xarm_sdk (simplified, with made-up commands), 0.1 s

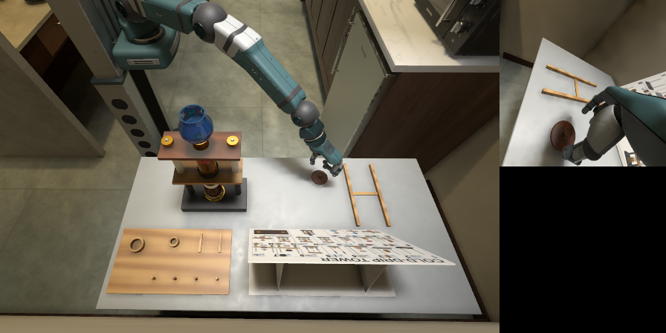R 687 -455 73, 0 0 -100, 80 -61 0, 46, tips 15 5 124, 15 88 125, 6 44 74. Base. Camera 426 -889 787, 1 53 -85, 100 -2 -1
arm.set_servo_cartesian([687.0, -455.1, 72.8, 180.0, -0.1, 52.8])
arm.set_gripper_position(404)
arm.move_thumb(14.8, 5.3, 124.1)
arm.move_index(15.3, 87.9, 125.1)
arm.move_middle(6.3, 43.8, 73.8)
base.move(0.0, 0.0, 0.0)

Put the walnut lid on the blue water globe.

arm.set_servo_cartesian([686.3, -455.9, 66.7, 179.9, 0.0, 52.7])
arm.set_gripper_position(309)
arm.move_thumb(14.8, 18.2, 124.1)
arm.move_index(15.3, 74.9, 125.1)
arm.move_middle(6.3, 43.8, 73.5)
